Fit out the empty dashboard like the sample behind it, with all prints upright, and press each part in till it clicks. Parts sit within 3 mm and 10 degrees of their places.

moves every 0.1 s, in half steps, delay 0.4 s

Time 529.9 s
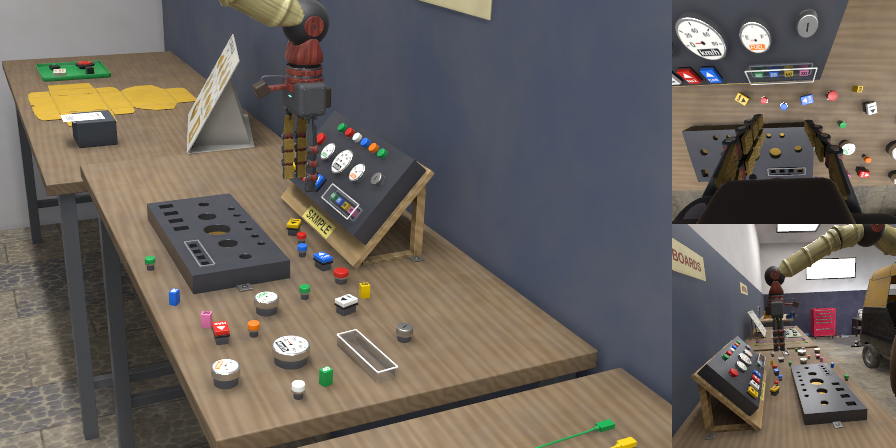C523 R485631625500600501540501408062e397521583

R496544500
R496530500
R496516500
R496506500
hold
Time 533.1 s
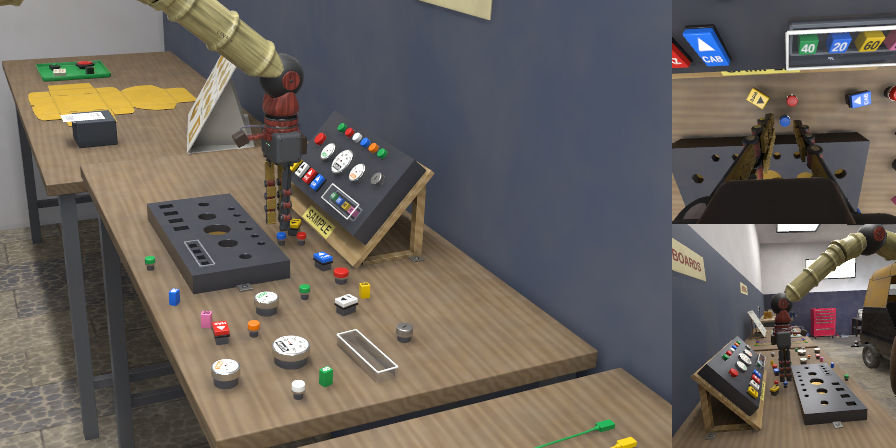C523 R474656639500600501540500408031e397530593

R496512500
R496506498
hold
hold
R498496500500500500478
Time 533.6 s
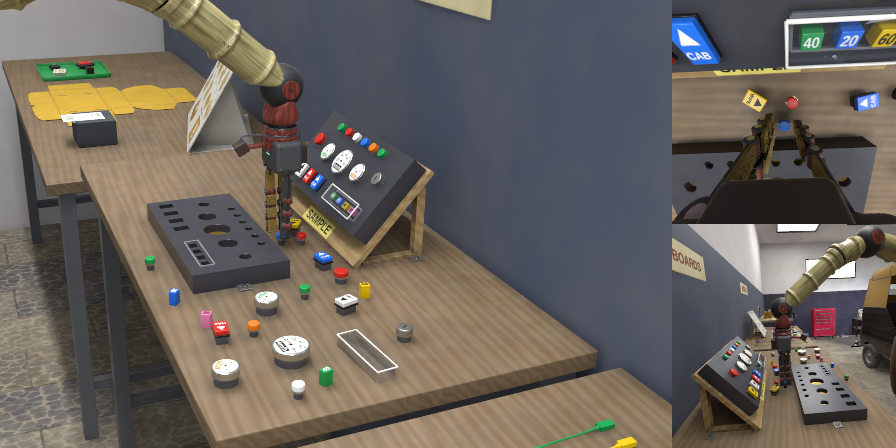C523 R474661639501600500540500408031e398533593

hold
hold
hold
hold
hold
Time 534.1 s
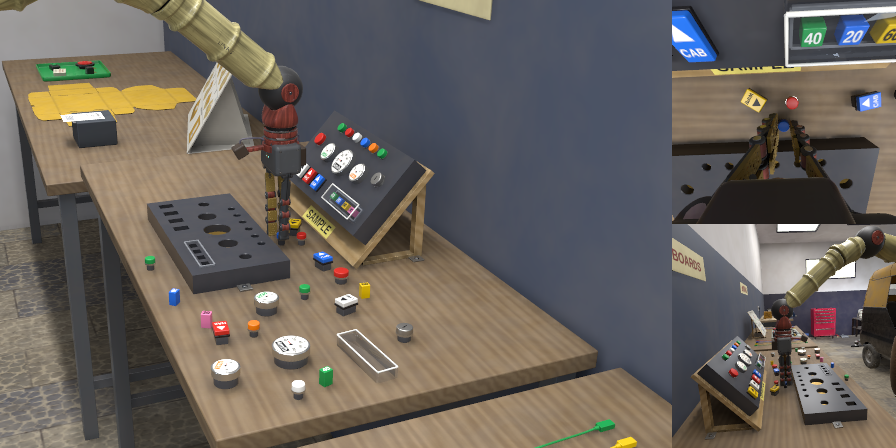C523 R474661639501600500540500408018e398533594

hold
hold
R498484498
R494468498
R480448497
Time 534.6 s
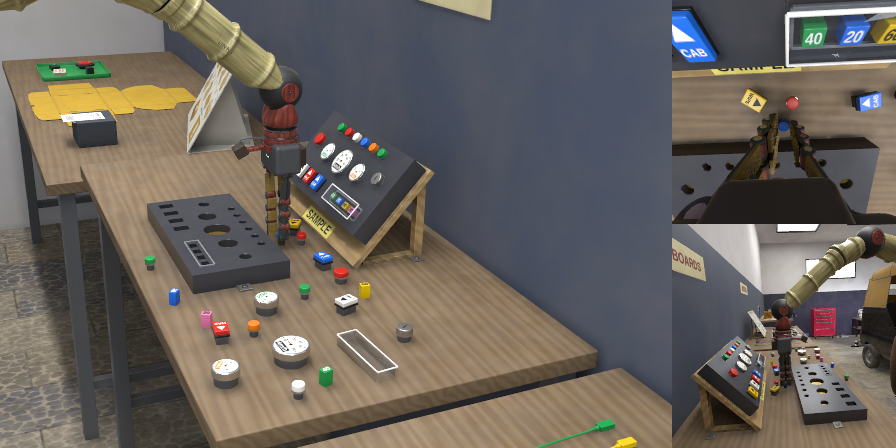C523 R474661639501600500540500408018e398533594

R462440494
R446452493
R440476491
R446496491
R460498496
R474498497
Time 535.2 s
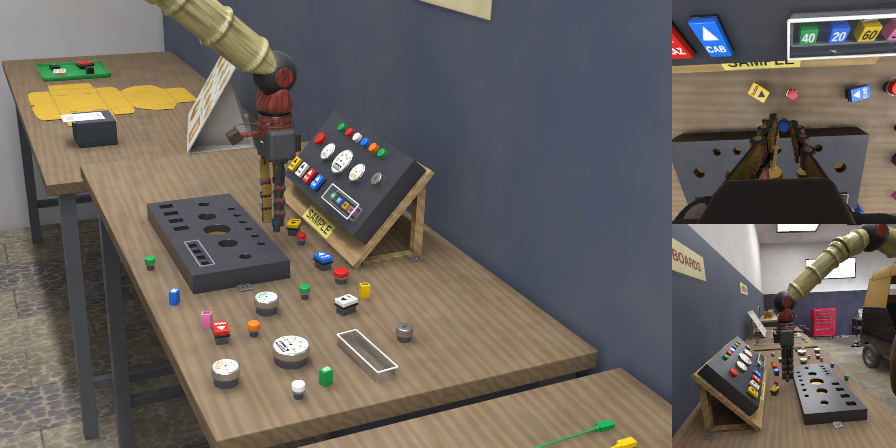C523 R471652639501600501540500408018e394525592

R486496497
hold
R498496498
hold
hold
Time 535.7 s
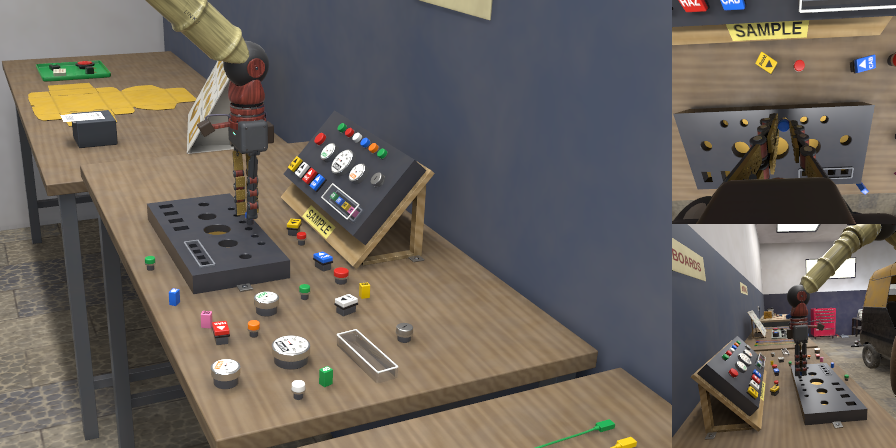C523 R459650637501600500540500408018e387518591

hold
hold
R498496496
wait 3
R498502498
R498506498
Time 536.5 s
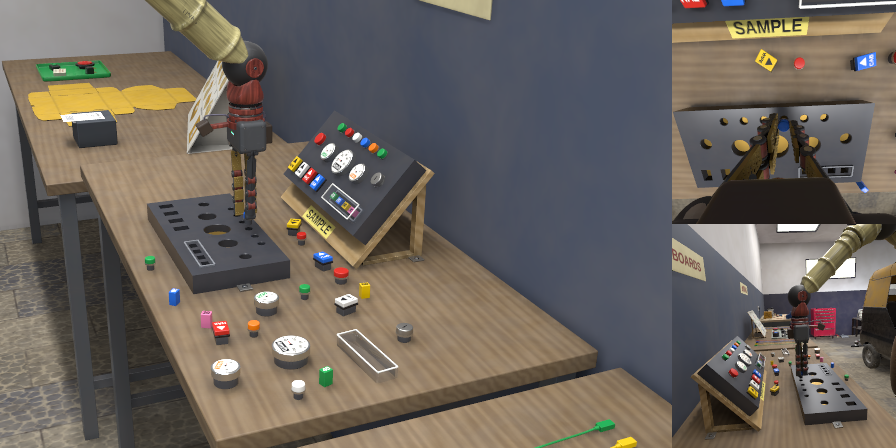C523 R458650637501600500540500408018e387518590

R498510498
R498508498
R498510498
R498512500
R498514498
R498512498
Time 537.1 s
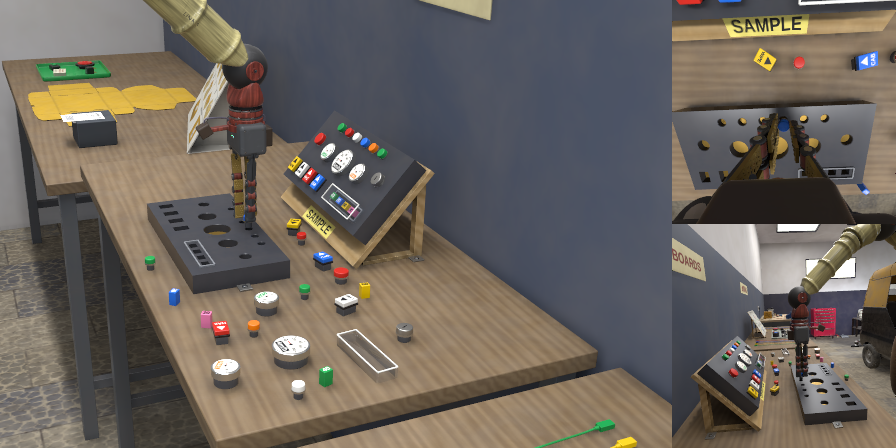C523 R458652637501600500540500408018e387518591

hold
R496500498
hold
hold
R498510498
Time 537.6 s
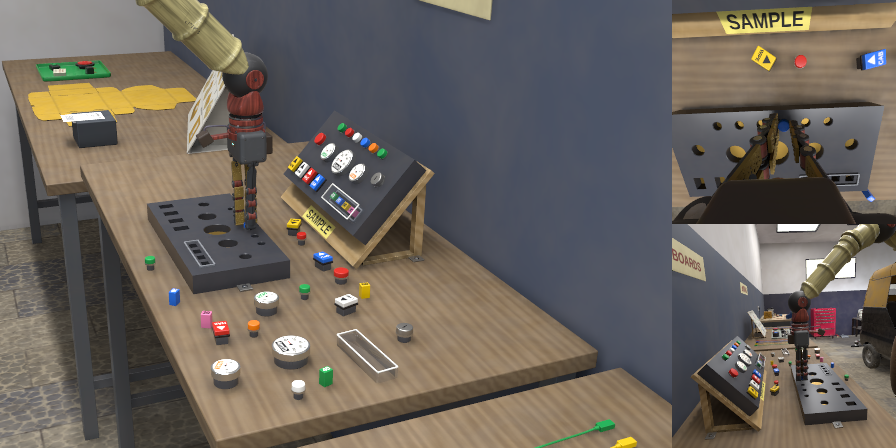C523 R458655637501600500540500408018e388520591

R498518498
R496526498
R496530498
hold
R496532498
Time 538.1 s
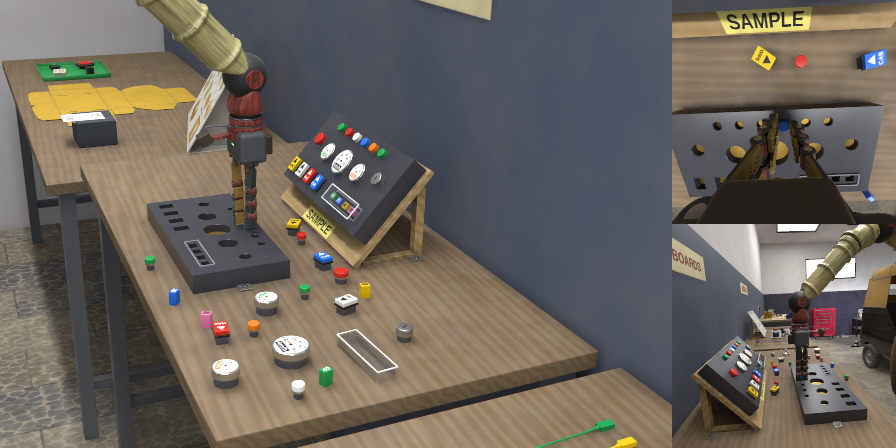C523 R458655637501600501540500408018e388521591

hold
hold
R496514496
R496498496
R496492496
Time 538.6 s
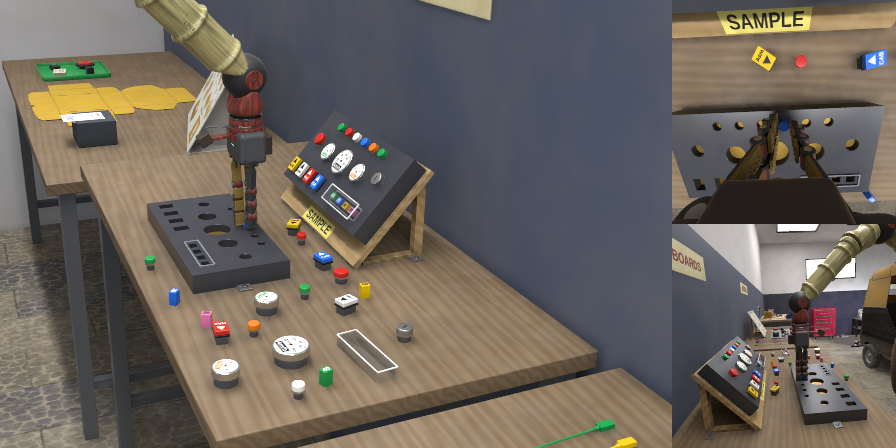C523 R458655637501600501540500408017e389522592

R496488498
hold
hold
hold
R496492498500500500510
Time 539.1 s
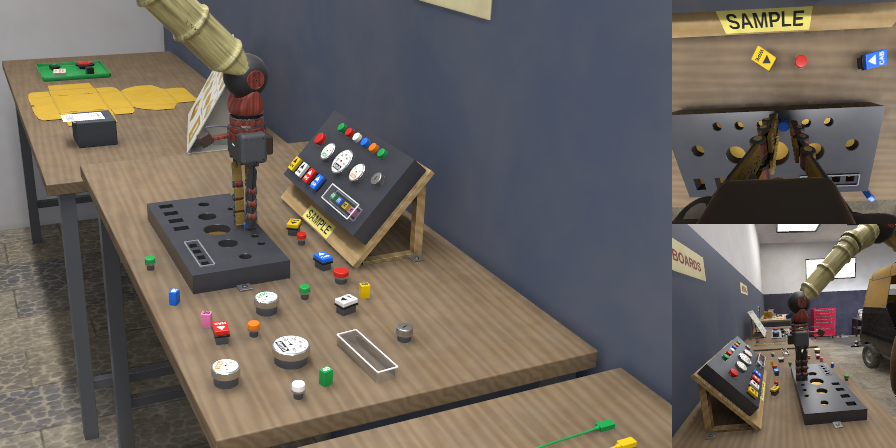C523 R458655637501600500540500408017e388521592

R496494498500500500507
hold
hold
hold
hold
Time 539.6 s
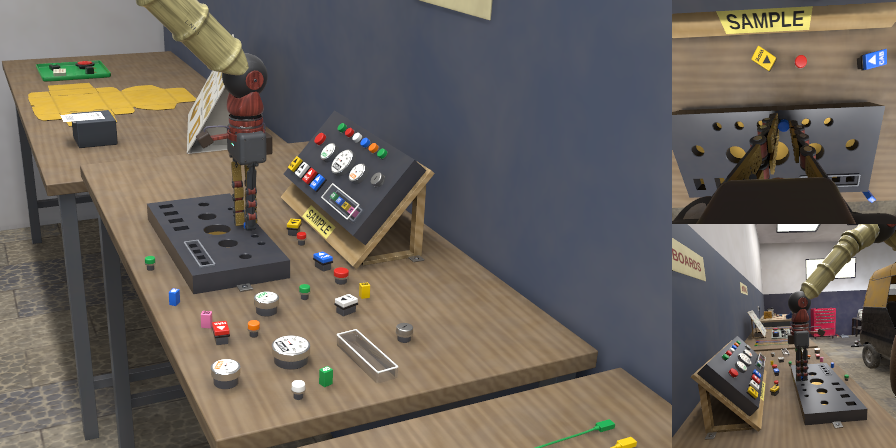C523 R458655637501600501540500408017e388520591

hold
hold
hold
R498498498
hold
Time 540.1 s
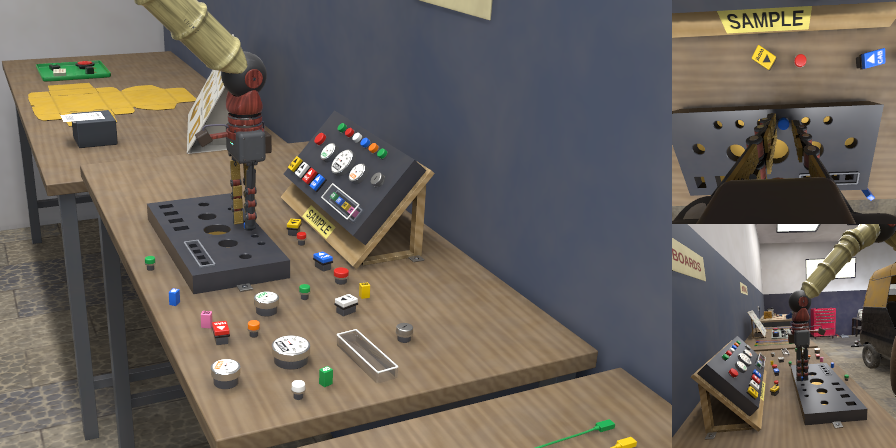C523 R458655637501600501540500408025e388520591

hold
R498484498
R500474498
R506468492
R515474481
R542482458500504500500
R567492433500506500500
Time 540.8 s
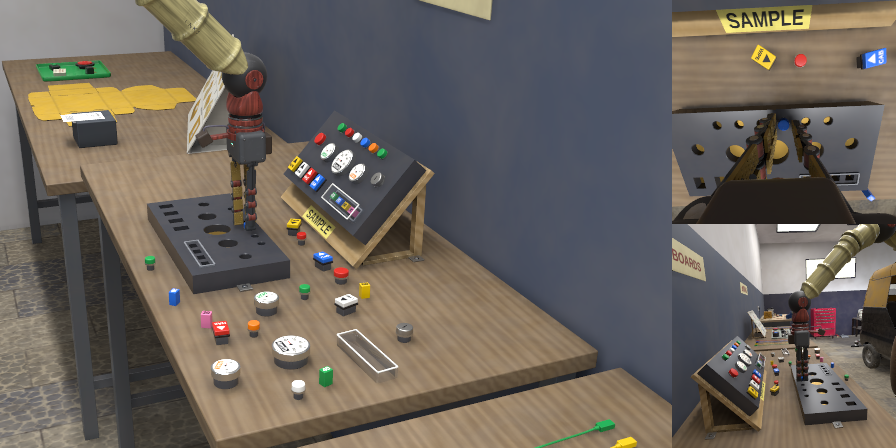C523 R458654637501600500540500408025e388520591

R586498414502508500500
R593500407502510500500
R595498405500510500500
R595496407498508500500
R595498409498508498500
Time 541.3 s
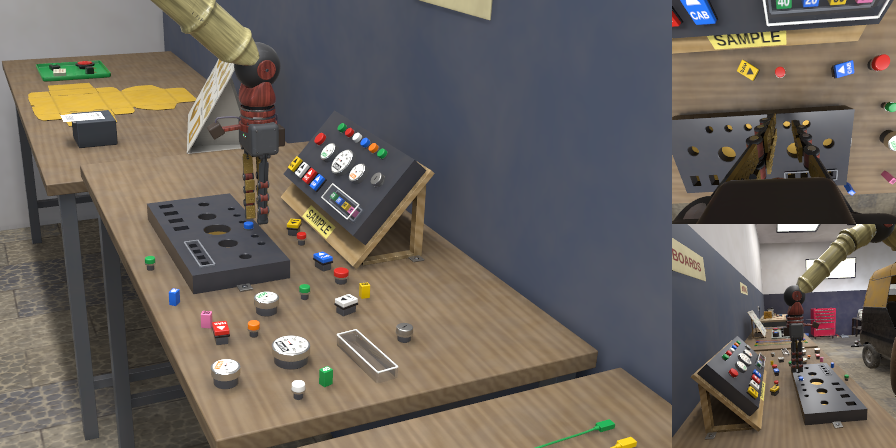C523 R467649628501600500538500407025e391519586

R593500409498508498500
R587510412500508498500
R580520420500508498500
R563524437498506498500
R544520456498504496500
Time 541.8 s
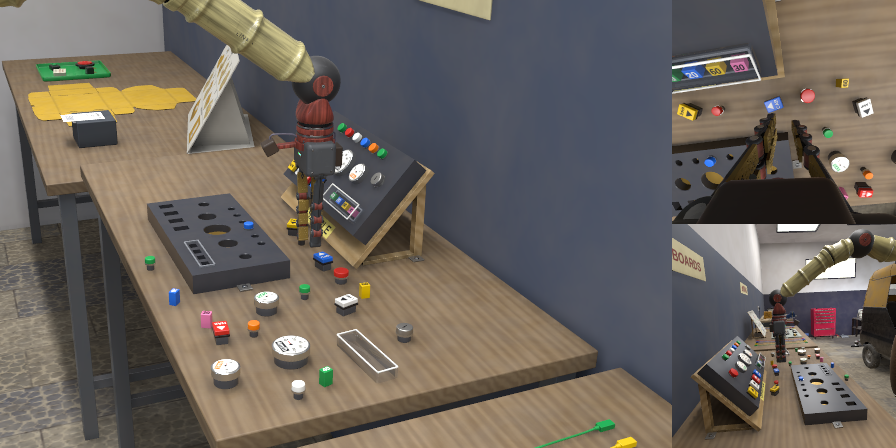C523 R493650604500600501530501405025e405529574

R523510477
R509500488500502498500
hold
hold
hold
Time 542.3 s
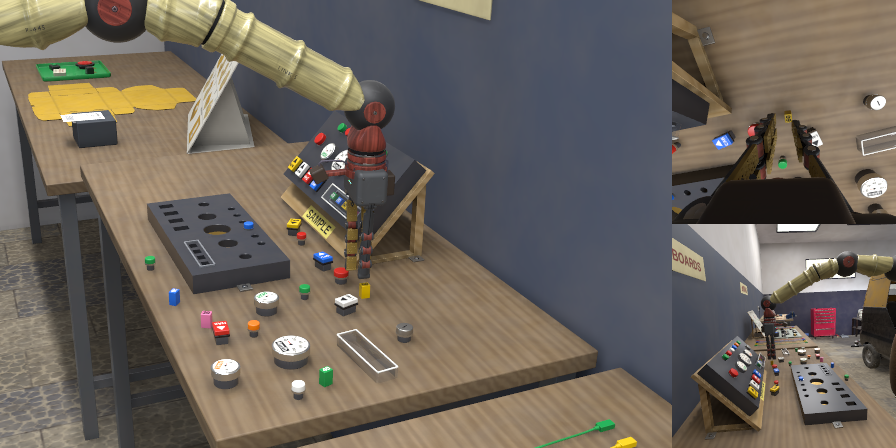C523 R513655585500600501524501403025e417546565

hold
hold
R496496502
hold
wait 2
R492502504500490500500
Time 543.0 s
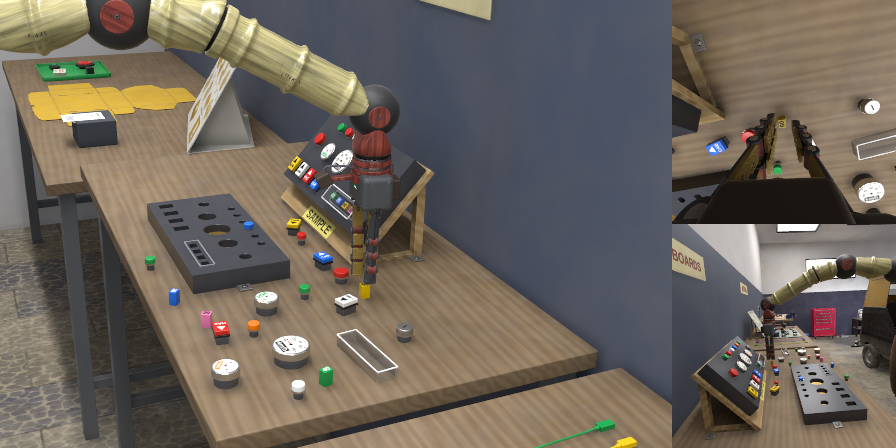C523 R515656583501600501523501403025e418547564

R490510505500482500500
R492516506500486498500
R496518502500494498484
R496512500
R496506498
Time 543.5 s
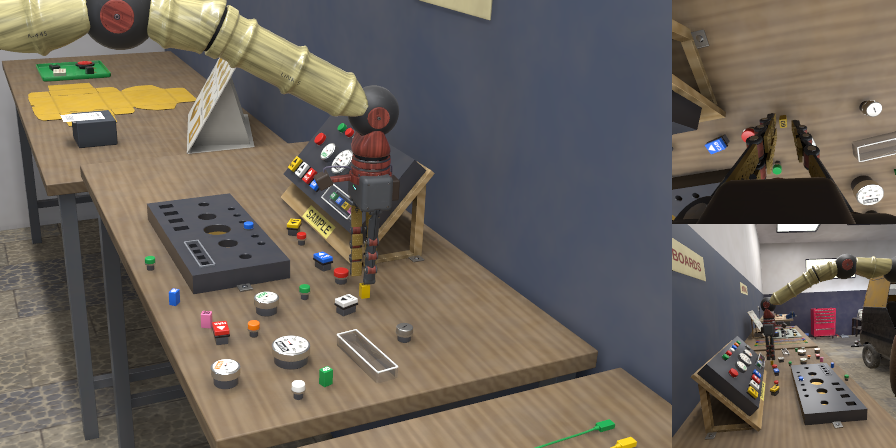C523 R514657584500600501528501404025e418547564

hold
hold
hold
R498496500500500500484
hold
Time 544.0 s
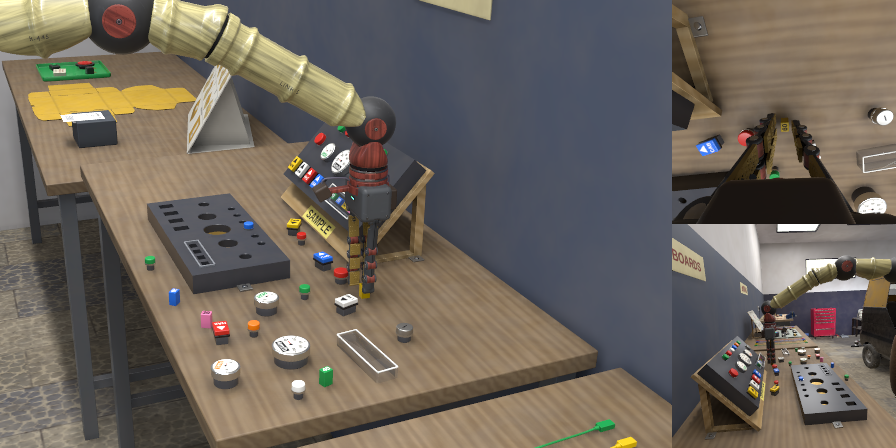C523 R514661584501600501532501405024e418549565

hold
R496496500
hold
hold
R486484503500506500500
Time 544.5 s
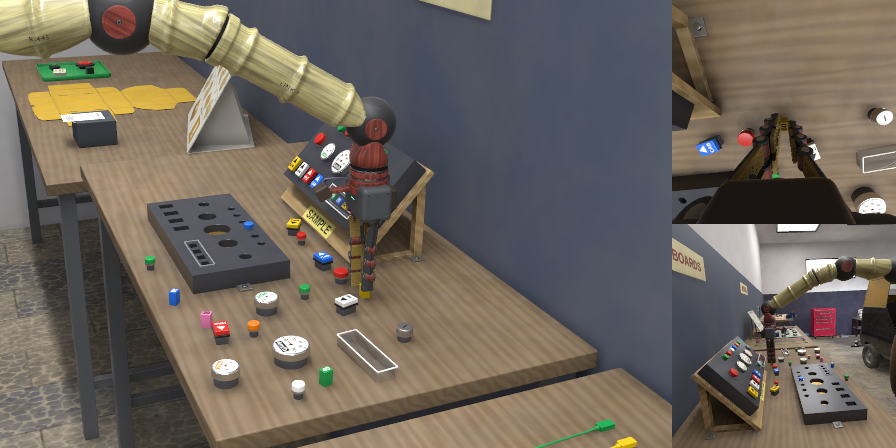C523 R514661584501600501532501405012e418549565

R472470507500514500500
R443446515500532500500
R411432520500548500500
R387438526498562502500
R372460532500572504500
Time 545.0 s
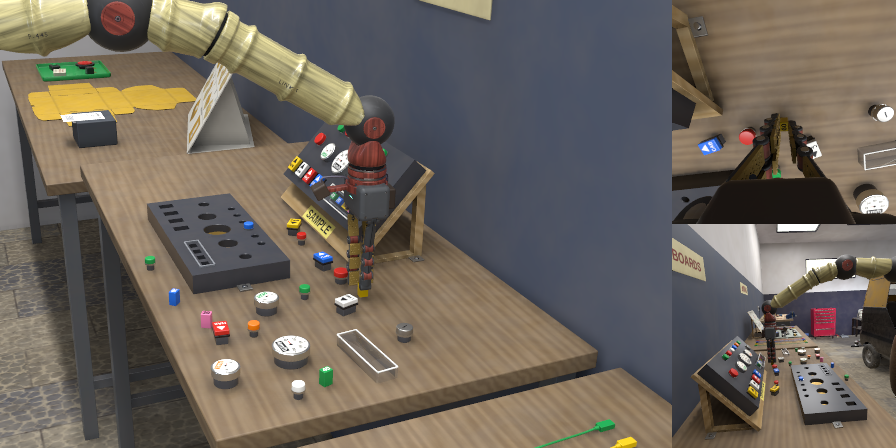C523 R513660585501600501529501404012e418548565

R370486533500576504500
R370496531500576502500
R370498531500574502500
R370496533502574502500
R376498532502570502500
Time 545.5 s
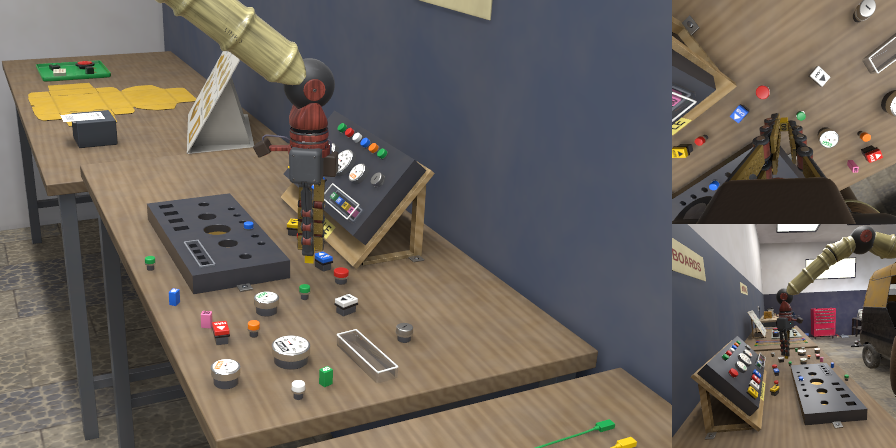C523 R486647591502600501478501403012e402523567

R387504526502564504500
R409508521500552504500
R433510517500540502500
R459506510500524502500
R480502505502512502500
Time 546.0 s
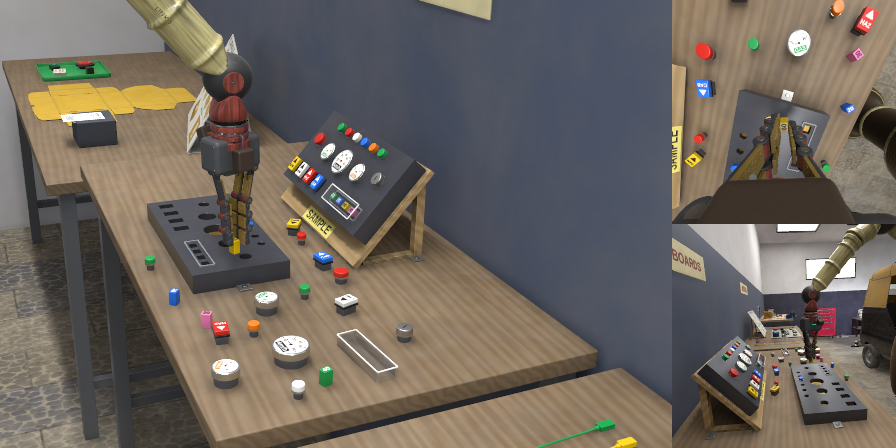C523 R453648599502600501422502437012e383507570

hold
R498496498
hold
hold
hold
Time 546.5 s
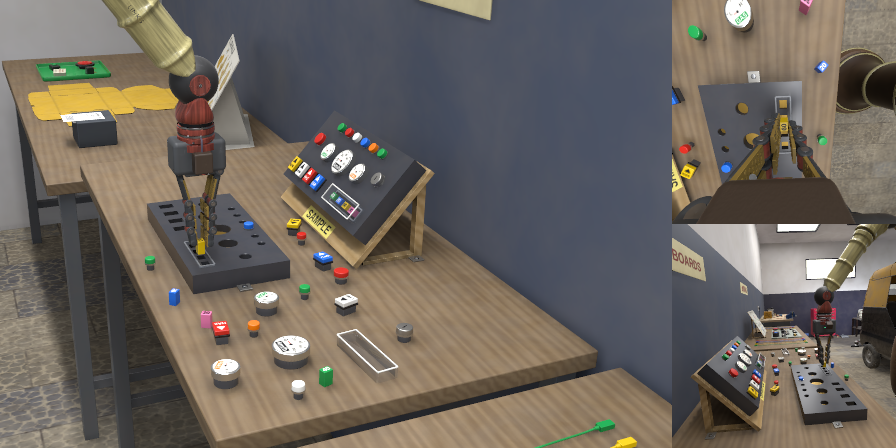C523 R440650603500600501408501460012e376503572

hold
hold
R498498498
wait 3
R498502500
R500506500
R500508498
R498508498500500498500
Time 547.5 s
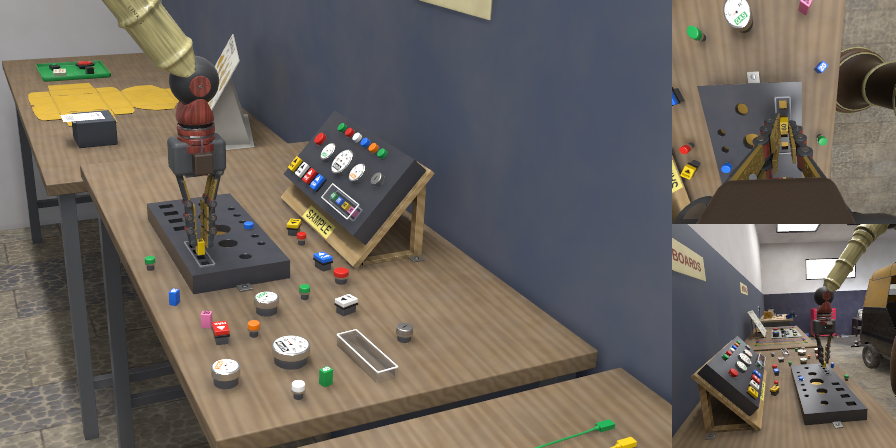C523 R440650602500600501408501460012e376503572

R498510500
R498510500
R498512500
R498510500
hold
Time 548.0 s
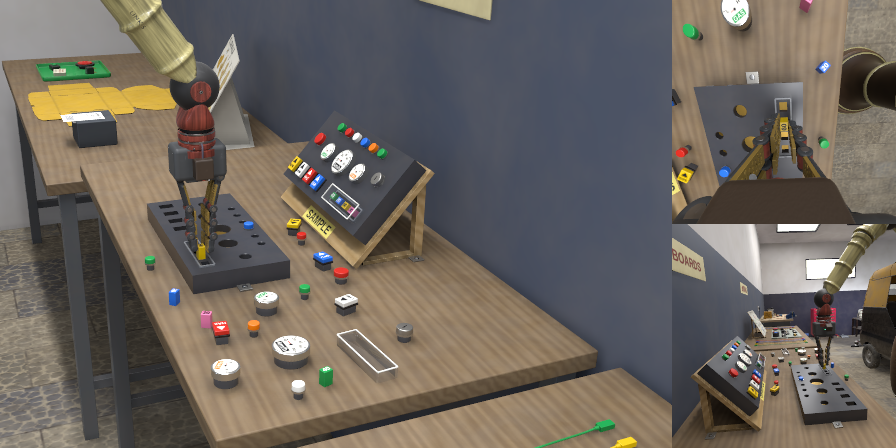C523 R441653602501600501408501460012e377504573

hold
R496510498
R496516498
R496522498
R496528498
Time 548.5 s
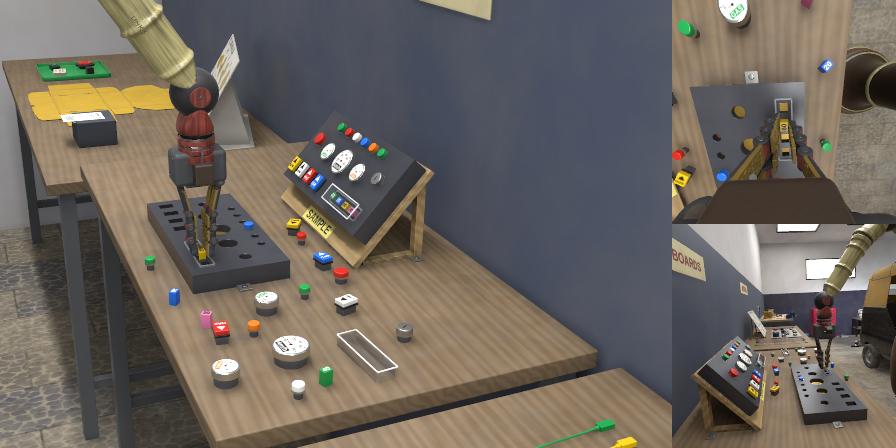C523 R441655602501600501408501460012e378506573

R498528498
hold
hold
R498512498
R498498498
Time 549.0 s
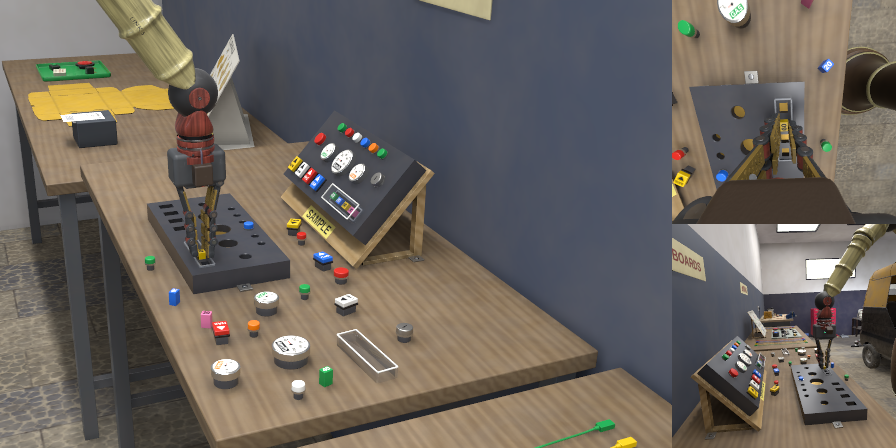C523 R441655602501600501408502460012e379507574

R498494498
R498490498
hold
hold
hold
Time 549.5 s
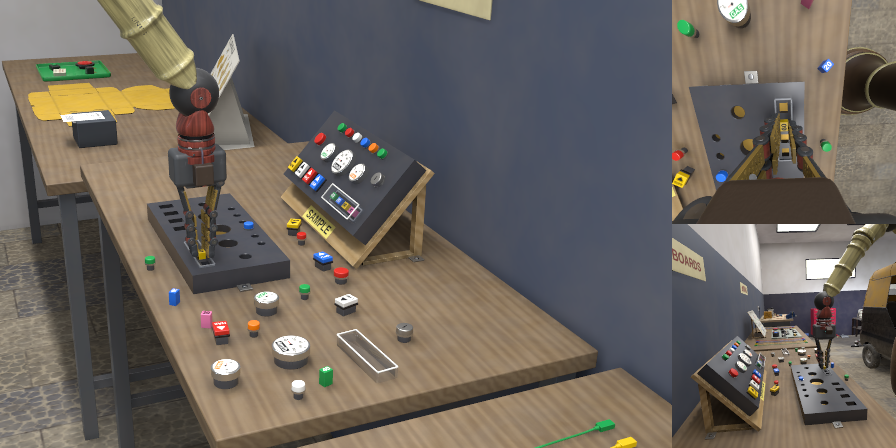C523 R441655602501600500408501460012e379506574

R498494498500500500510
R498496498500500500506
hold
hold
hold
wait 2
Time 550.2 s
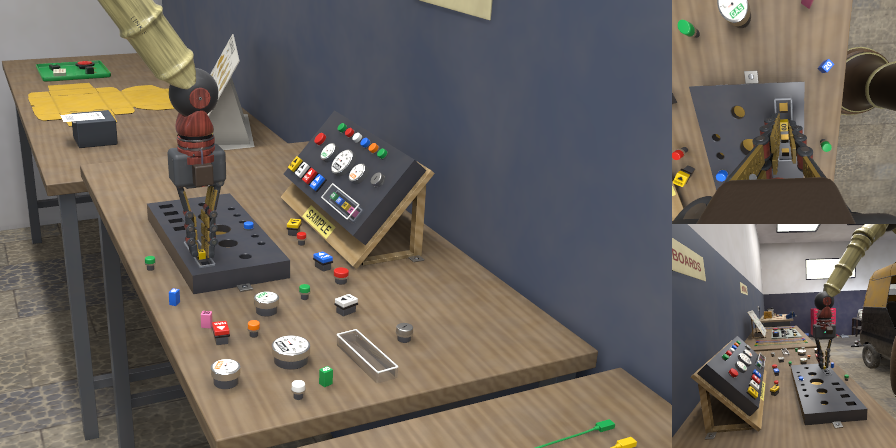C523 R441655602501600501409501460012e378506573

hold
R496486500
R498474496500498500540
R509468482500492500540
R520472461500482500540
R542482430500464500540
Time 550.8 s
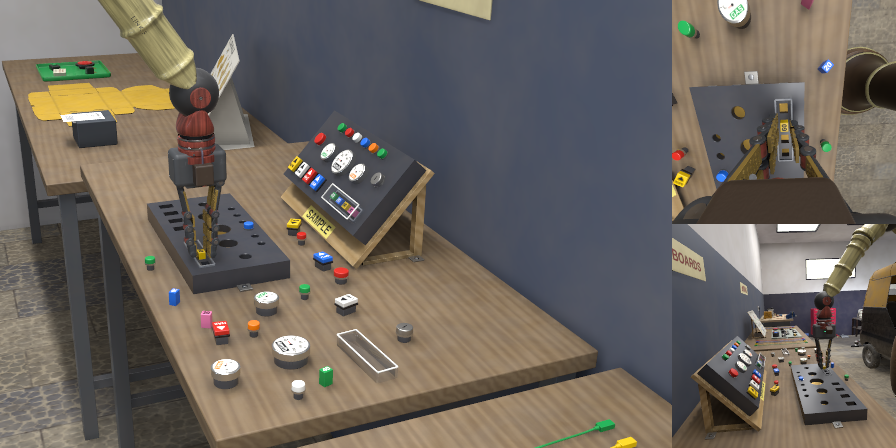C523 R441655602501600501408501460018e378506573

R559494403500450500540
R568500385500442500540
R568498381498438500540
R568496381498438498534
R568496381498438498500
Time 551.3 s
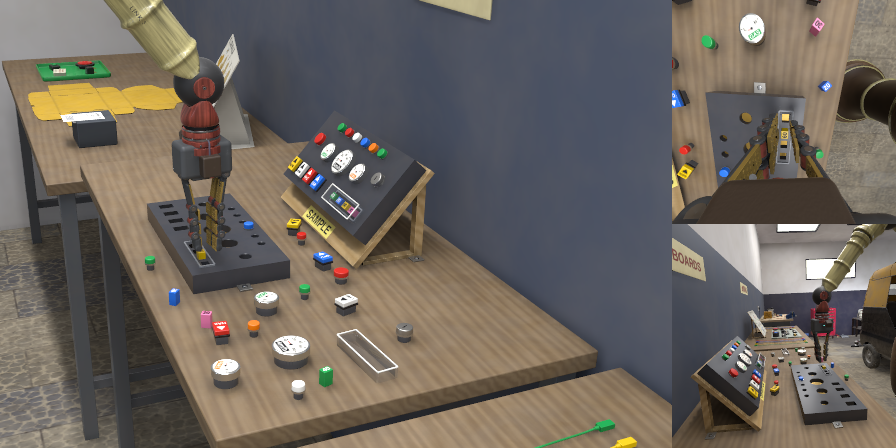C523 R445649594501600501415501447020e378503568

R568498381498438498500
R568500383498438498500
R566506389498442498500
R559516397498446498500
R546522418498456498500
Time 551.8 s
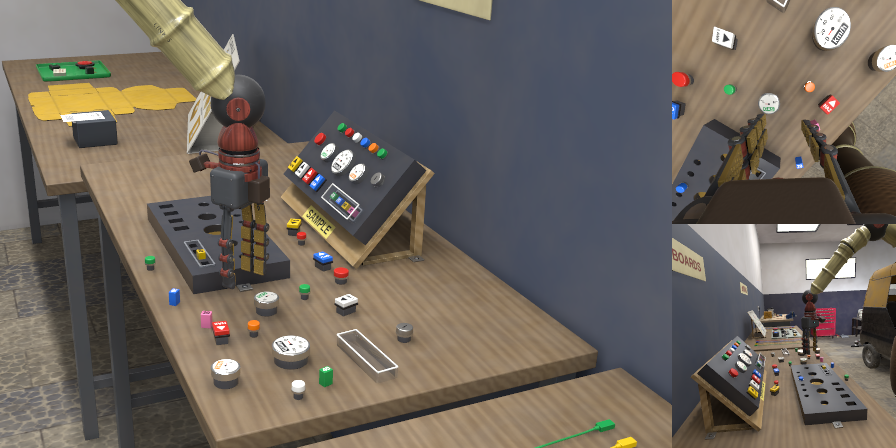C523 R465649563501600501456501410058e388508553

R533520440498468498500
R518510467498480498500
R507502484498490498500
R500496496
hold
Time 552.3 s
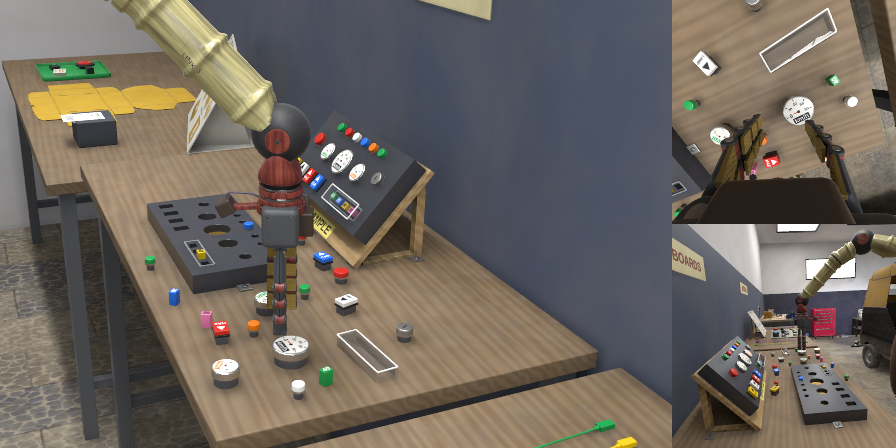C523 R482653535500600501505501400069e399518539

hold
hold
hold
hold
hold
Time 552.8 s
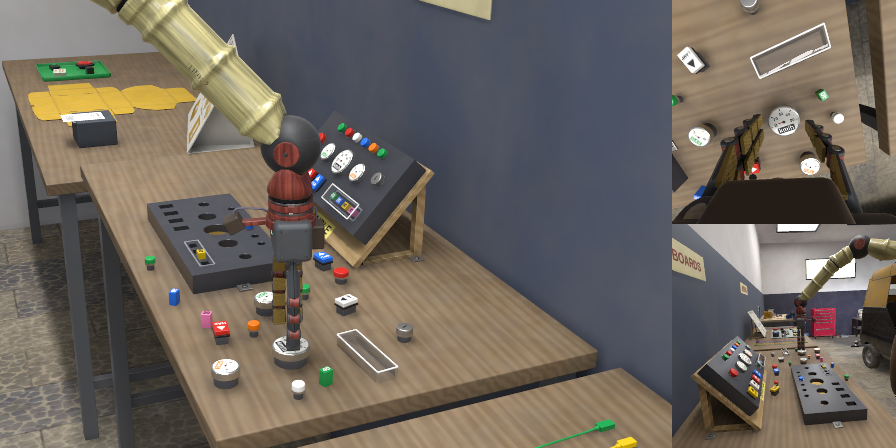C523 R485655530501600501515500401069e401521537

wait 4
R498504502
R498514502
R498520502
R498518500500500500484
R496510500
R496504500
hold
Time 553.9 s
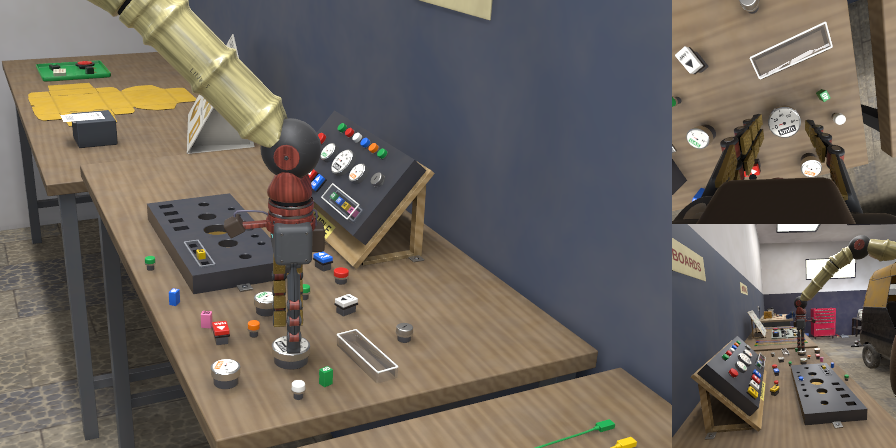C523 R485657530501600501515500401069e402522537

hold
R498498500500500498460
R498498500500500498460
R496498500500500500490
R496498500500500500490
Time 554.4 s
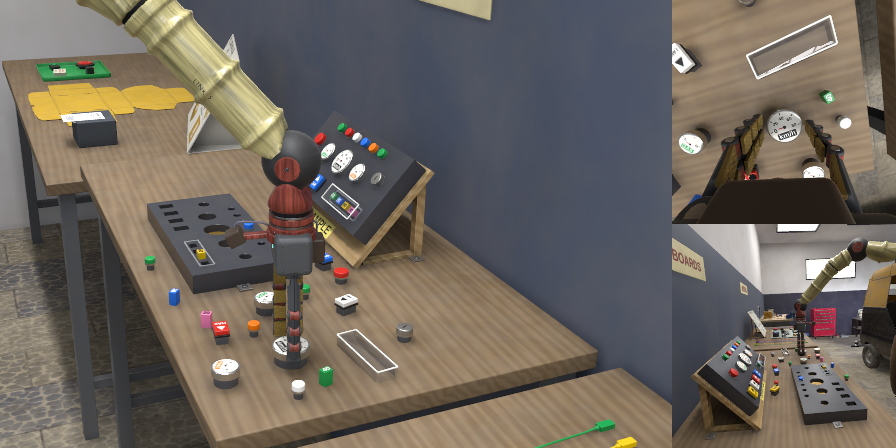C523 R485660530501600501515500401065e403524537

R496498500500500500490
hold
hold
hold
hold
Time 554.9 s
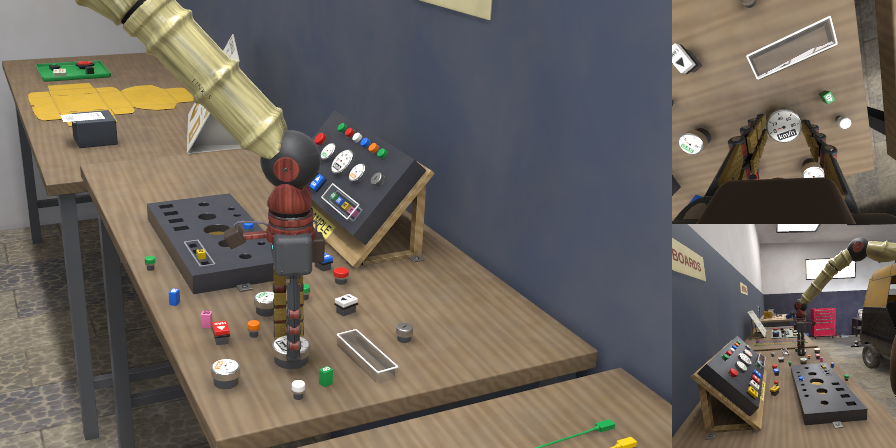C523 R485660530501600501515500401056e403524537

hold
R496486504
R491472514
R484450539
R471436567
R459448596498502500500
R452474614
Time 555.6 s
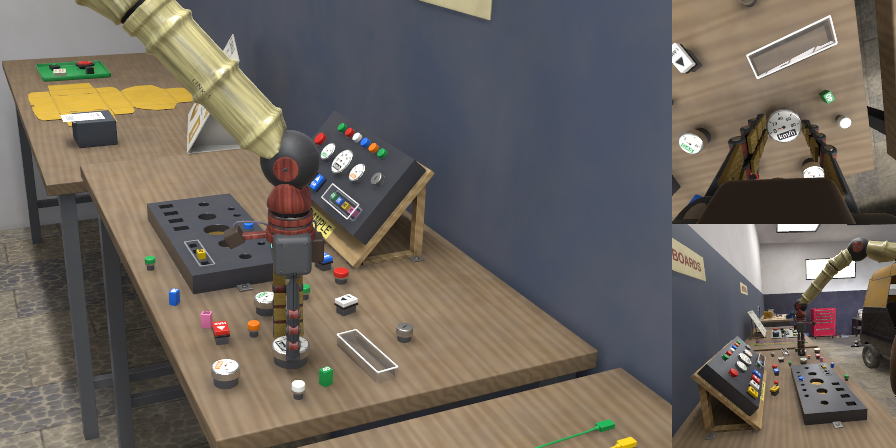C523 R484660530501600501515500401056e403523537

R452492622502502502500
R454494620
R452496620502502502500
R450496622
R450496622502502500500
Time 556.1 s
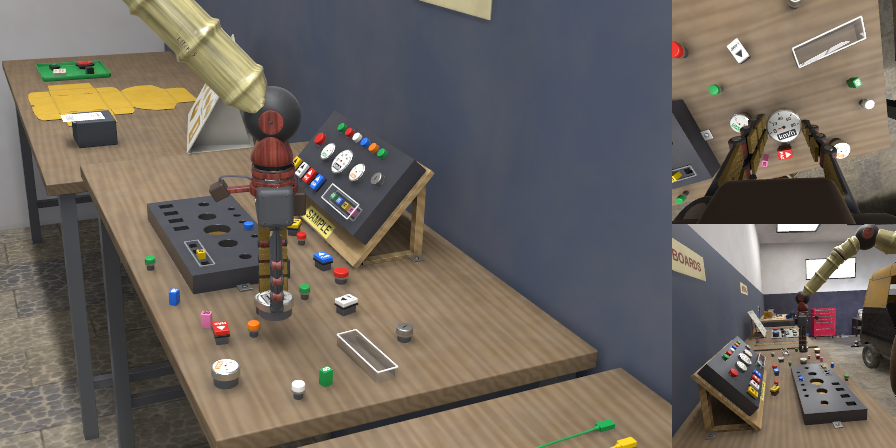C523 R476649550502600499514499401056e394513547

R450494622
R450496622502502500500
R452496622
R452496622502502500500
R452496620502502500500
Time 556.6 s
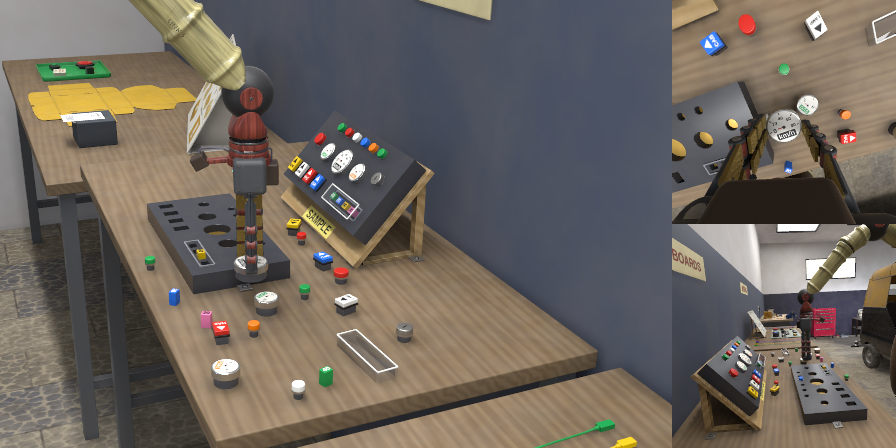C523 R464649583501600500513500401056e388509563

R454496614502502500500
R459496602
R466496580
R477496557
R488494531502502500500
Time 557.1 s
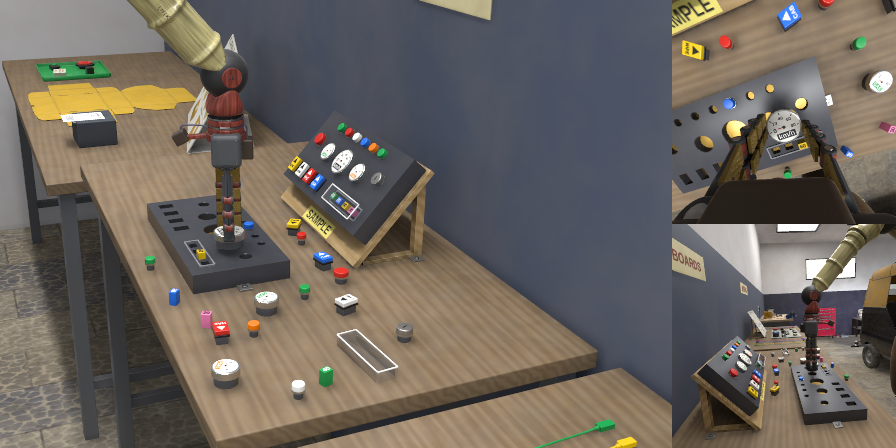C523 R451649615501600500511500401056e381509579

R495494514
R498496504
hold
hold
hold
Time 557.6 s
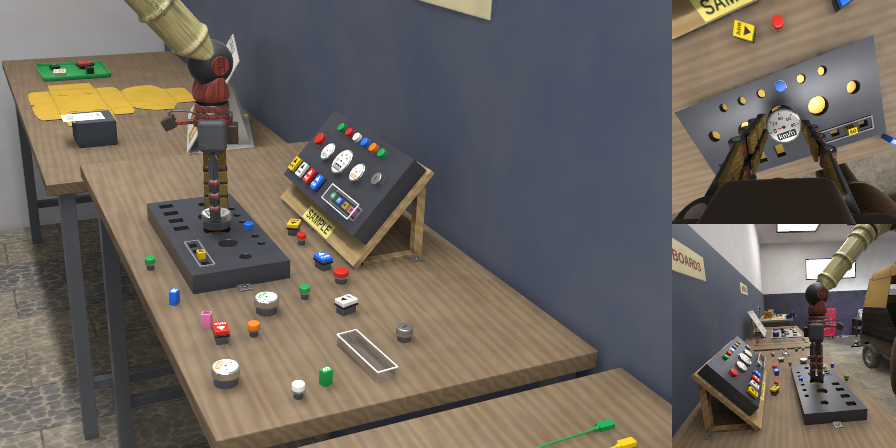C523 R443649635501600500510500400056e378510589

hold
R500496496
R500498494
hold
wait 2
R500500498
